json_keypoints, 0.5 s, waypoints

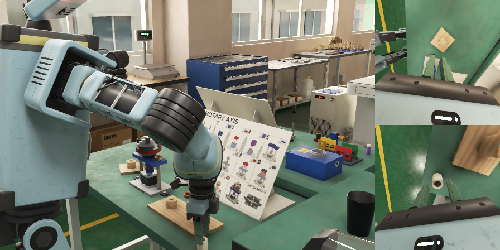R 243 -440 54, 1 0 -100, 87 49 1, 43. L 383 195 259, 0 0 -100, 100 -2 0, 15. Base. Camera -389 -1135 643, 62 73 -28, 76 -65 -2
{"right": {"points": [241.6, -439.4, 173.6, 215.7, -455.0, 53.3, 271.0, -424.3, 54.0]}, "left": {"points": [382.6, 194.3, 378.7, 400.5, 194.3, 258.7, 365.2, 195.0, 258.6]}, "base": [0.0, 0.0, 0.000]}

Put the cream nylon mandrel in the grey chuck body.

{"right": {"points": [241.6, -439.3, 155.6, 215.7, -455.0, 35.3, 271.0, -424.3, 36.0]}, "left": {"points": [382.7, 195.7, 379.0, 400.8, 194.6, 259.1, 365.5, 195.3, 258.9]}, "base": [0.1, 0.1, 0.000]}
